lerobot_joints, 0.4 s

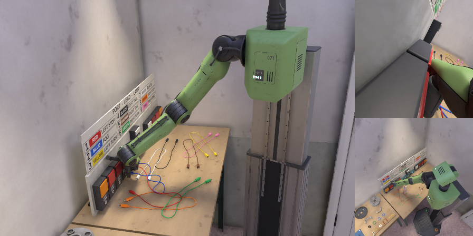R joints 10 34 44 -86 142, 264 -586 43, -1 -21 -98, -90 -43 10, 0, tips 10 36 105, 19 56 108, 7 45 63, -10 43 56. Torso joints 919. Base. Camera 1180 396 877, -74 -55 -39, -58 81 -4
{"j1.pos": 10.3, "j2.pos": 34.5, "j3.pos": 43.6, "j4.pos": -85.7, "j5.pos": 141.6, "grip.pos": 0, "thumb_x.pos": 10.2, "thumb_y.pos": 35.8, "thumb_z.pos": 105.4, "index_x.pos": 18.5, "index_y.pos": 56.2, "index_z.pos": 107.9, "middle_x.pos": 6.7, "middle_y.pos": 45.2, "middle_z.pos": 62.6, "ring_x.pos": -10.0, "ring_y.pos": 43.4, "ring_z.pos": 55.7, "t1.pos": 918.5, "forward.pos": 0.0, "left.pos": 0.0, "turn_left.pos": 0.0}

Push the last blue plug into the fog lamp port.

{"j1.pos": 11.0, "j2.pos": 34.8, "j3.pos": 43.2, "j4.pos": -85.2, "j5.pos": 141.5, "grip.pos": 0, "thumb_x.pos": 20.5, "thumb_y.pos": 55.4, "thumb_z.pos": 92.5, "index_x.pos": 23.5, "index_y.pos": 37.2, "index_z.pos": 93.0, "middle_x.pos": 6.7, "middle_y.pos": 45.2, "middle_z.pos": 62.7, "ring_x.pos": -9.9, "ring_y.pos": 43.4, "ring_z.pos": 55.8, "t1.pos": 918.6, "forward.pos": 0.0, "left.pos": 0.0, "turn_left.pos": 0.0}
